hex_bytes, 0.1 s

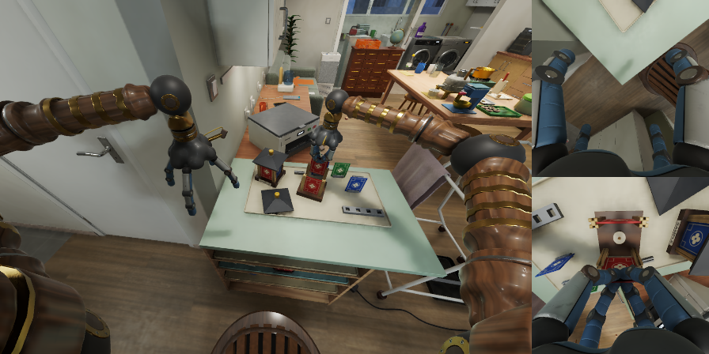R 263 545 669, 1 100 4, -34 -4 94, 2, tips 0 -11 177, 10 -1 178, -1 11 178, -11 1 177. L -209 432 406, 0 100 0, 100 0 -5, 195, tips 0 110 179, 110 0 179, 0 -110 179, -110 0 179. Base. Camera 729, 0 71 71, 100 0 0

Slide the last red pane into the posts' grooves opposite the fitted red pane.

8057F68AD800800800FFF800800800800800800800800800800800800800800800800800800000800800800800800800800800800800800800800800800
